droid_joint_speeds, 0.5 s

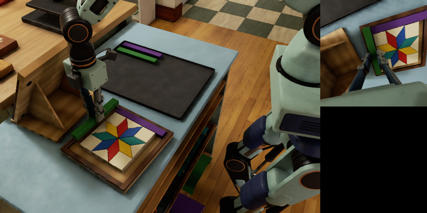R joints 5 54 27 86 -30 48 -36, 581 130 74, 0 0 -100, -93 36 0, 23. Torso joints 405. Base. Camera 253 678 689, 17 -70 -70, -97 -23 0

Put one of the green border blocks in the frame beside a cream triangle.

[-0.01, 0.02, 0.00, -0.02, 0.00, 0.01, 0.00, 0.87, 0.000, 0.000, 0.000, 0.000]
